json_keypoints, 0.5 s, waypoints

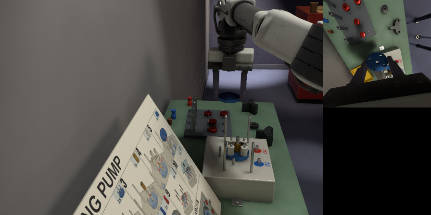R 630 -104 1028, 0 0 -100, -99 10 0, 57. Base. Camera 645 715 1348, 19 -90 -40, -98 -18 -5
{"arm": {"points": [629.8, -103.8, 1148.1, 668.3, -107.8, 1028.2, 592.0, -100.0, 1028.0]}, "base": [0.0, 0.0, 0.000]}

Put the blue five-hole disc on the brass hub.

{"arm": {"points": [612.3, -1.7, 1126.1, 644.5, -4.4, 1005.8, 577.5, 2.1, 1006.5]}, "base": [-0.5, 0.1, 0.000]}
